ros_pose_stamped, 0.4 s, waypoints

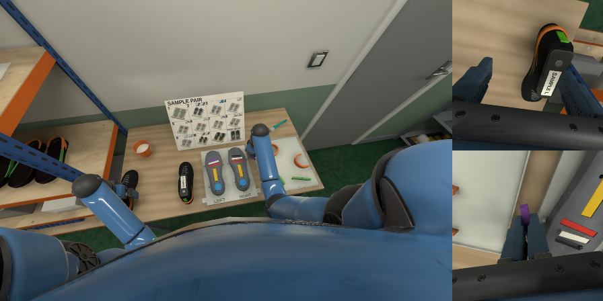R 484 -232 63, 0 0 -100, -47 88 -1, 9. L 342 401 142, 9 6 -99, -1 100 6, 94. Base. Head -10 60. Camera 96 -11 852, 49 -9 -87, -18 -98 0
right_pose: {position: {x: 0.4838, y: -0.2321, z: 0.0635}, orientation: {x: -0.242, y: 0.970, z: -0.003, w: 0.002}}
right_gripper: {position: 0.0090}
left_pose: {position: {x: 0.3423, y: 0.4014, z: 0.1421}, orientation: {x: -0.001, y: 0.998, z: 0.032, w: 0.044}}
left_gripper: {position: 0.0940}
base: {forward: 0.0000, left: 0.0000, turn_left: 0.000}
head: {pan: -0.177, tilt: 1.049}

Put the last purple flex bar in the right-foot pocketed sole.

right_pose: {position: {x: 0.4991, y: -0.1868, z: 0.0706}, orientation: {x: -0.480, y: 0.877, z: 0.001, w: 0.002}}
right_gripper: {position: 0.0001}
left_pose: {position: {x: 0.3423, y: 0.4013, z: 0.1422}, orientation: {x: -0.001, y: 0.998, z: 0.032, w: 0.044}}
base: {forward: -0.0001, left: 0.0002, turn_left: 0.000}
head: {pan: -0.179, tilt: 1.048}
